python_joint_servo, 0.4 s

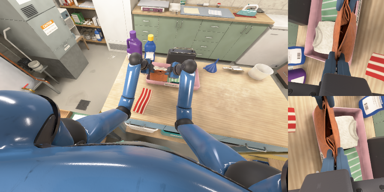R joints -11 29 107 16 -99 -78, 642 -43 191, 52 38 -76, 82 0 57, 8. L joints -8 28 109 18 -100 -80, 641 69 191, 53 -38 -76, -82 0 -57, 7. Torso joints 692. Base. Camera 98 15 703, 52 11 -85, 21 -98 0
right.servo_j([-0.193, 0.508, 1.875, 0.283, -1.720, -1.363])
right.gripper.move(0.008)
left.servo_j([-0.140, 0.495, 1.896, 0.310, -1.738, -1.396])
left.gripper.move(0.007)
torso.move(0.692)
base.move(0.000, 0.000, 0.000)

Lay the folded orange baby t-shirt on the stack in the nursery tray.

right.servo_j([-0.186, 0.594, 1.723, 0.300, -1.727, -1.356])
right.gripper.move(0.007)
left.servo_j([-0.122, 0.579, 1.750, 0.329, -1.750, -1.400])
left.gripper.move(0.006)
